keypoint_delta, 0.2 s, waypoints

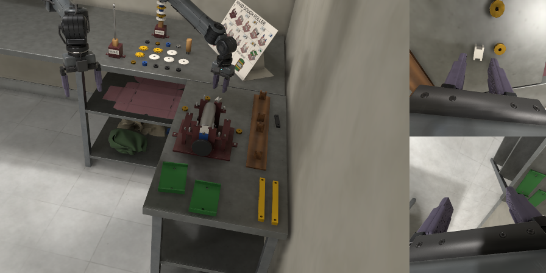R -325 772 1158, 8 98 -16, 90 0 44, 94. L 172 994 1603, -1 100 0, -85 -1 53, 39. Base. Camera 1084, 6 62 78, 99 -10 0

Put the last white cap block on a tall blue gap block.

R500500500 L502529511500500498502500502 B500500500
